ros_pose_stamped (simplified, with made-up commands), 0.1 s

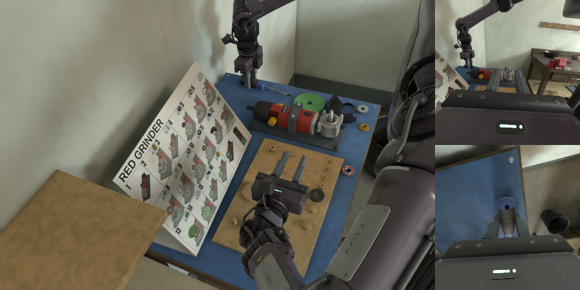R 591 -340 20, 0 0 -100, -13 -99 0, 32. L 302 81 203, 0 -100 0, -100 0 0, 30. Base. Camera 152 613 898, 36 -55 -75, -90 -43 -12
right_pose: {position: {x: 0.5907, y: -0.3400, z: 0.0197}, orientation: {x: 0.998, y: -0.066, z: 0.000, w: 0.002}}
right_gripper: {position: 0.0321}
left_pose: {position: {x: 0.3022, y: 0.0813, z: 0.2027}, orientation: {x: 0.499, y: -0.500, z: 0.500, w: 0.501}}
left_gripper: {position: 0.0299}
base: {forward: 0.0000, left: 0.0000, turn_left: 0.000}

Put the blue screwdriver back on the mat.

right_pose: {position: {x: 0.5903, y: -0.3392, z: 0.0187}, orientation: {x: 0.998, y: -0.066, z: -0.001, w: 0.001}}
right_gripper: {position: 0.0521}
left_pose: {position: {x: 0.3024, y: 0.0811, z: 0.2028}, orientation: {x: 0.500, y: -0.500, z: 0.499, w: 0.501}}
base: {forward: -0.0002, left: 0.0001, turn_left: 0.000}
